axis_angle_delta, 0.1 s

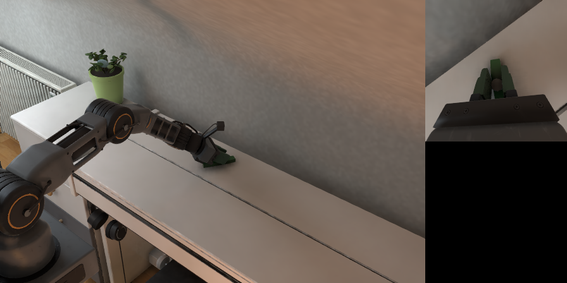R 770 -6 808, 68 -40 -61, -50 -87 1, 22. Camera -235 -812 1761, 63 53 -57, 64 -76 0

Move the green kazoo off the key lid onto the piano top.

position: 0.1 -0.1 0.0; gripper: 4.2
